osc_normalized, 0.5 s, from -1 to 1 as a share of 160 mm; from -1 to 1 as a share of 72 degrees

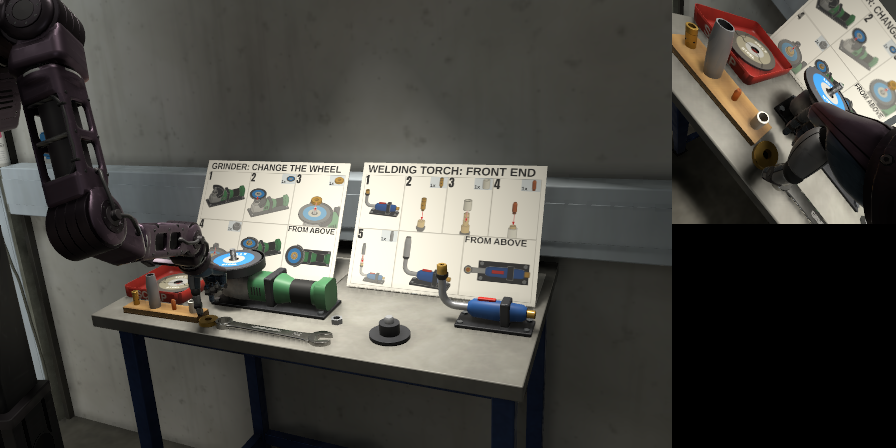R 285 -280 45, 0 0 -100, 100 -9 0, 35, tips 13 7 104, 13 71 105, 5 37 62, -8 34 56, -18 33 50. Base. Camera -853 -672 550, 95 9 -29, 7 -99 -7

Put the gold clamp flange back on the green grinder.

[-0.007, 0.003, -0.138, 0.000, 0.000, 0.000, 0.13, 0.000, 0.000, 0.000, 0.000, 0.000, 0.000, 0.000, 0.000, 0.000, 0.000, 0.000, 0.000, 0.000, 0.000, 0.000, 0.000, 0.000, 0.000]
